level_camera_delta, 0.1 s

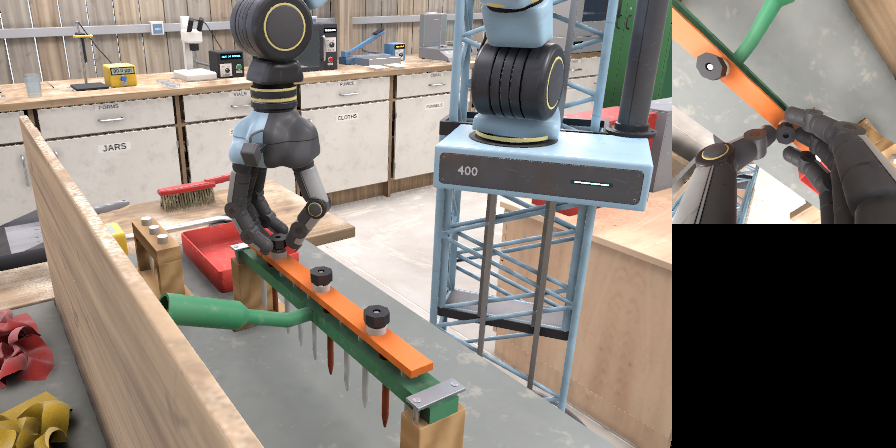R -82 314 780, 0 100 0, -96 0 28, 22, tips 0 -22 175, 30 9 174, 0 24 178, -30 10 175. Camera 495, 0 36 93, 100 1 0

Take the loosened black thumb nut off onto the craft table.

R498499499499451500485t500515493i500500500m500485496r500500500
